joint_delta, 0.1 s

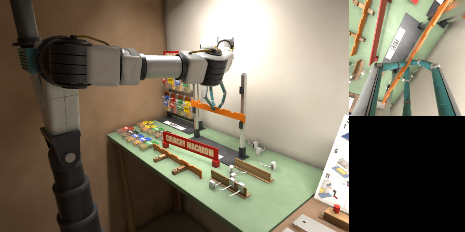R joints 81 19 -70 59 -110 95 -140, 685 -59 211, 10 0 -100, 99 -5 10, 7, tips 0 -7 199, 10 6 200, -10 6 200. Torso joints 423. Base. Camera -171 -850 572, 58 75 -32, 78 -63 -6

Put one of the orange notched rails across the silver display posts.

R498494497486497495492493t500512496i497491498m504490497
